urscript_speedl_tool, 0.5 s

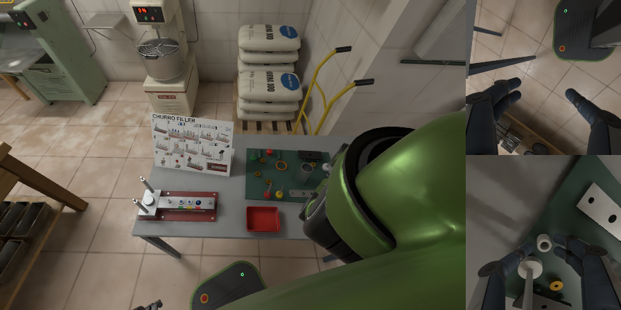R 521 876 499, -8 100 -5, -80 -9 -59, 30, tips 0 -24 146, 12 23 147, -12 23 147. L -242 838 -79, -11 96 25, 38 27 -88, 70, tips 0 44 145, 12 -43 147, -12 -43 147. Base. Head -28 54. Camera 1736, 0 81 58, 100 0 0

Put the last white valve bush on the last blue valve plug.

speedl(in_tool([0.000, 0.000, 0.000, 0.00, 0.00, 0.00]), a=5) # right
rq_move(251) # right
set_thumb([0.000, 0.020, 0.000]) # right
set_index([0.000, -0.021, 0.000]) # right
set_middle([0.000, -0.021, 0.000]) # right
speedl(in_tool([0.000, 0.000, 0.000, 0.00, 0.00, 0.00]), a=5) # left
rq_move(113) # left
set_thumb([0.000, 0.000, 0.000]) # left
set_index([0.000, 0.000, 0.000]) # left
set_middle([0.000, 0.000, 0.000]) # left
set_base([0.000, 0.000, 0.000])
set_head([0.00, 0.00])
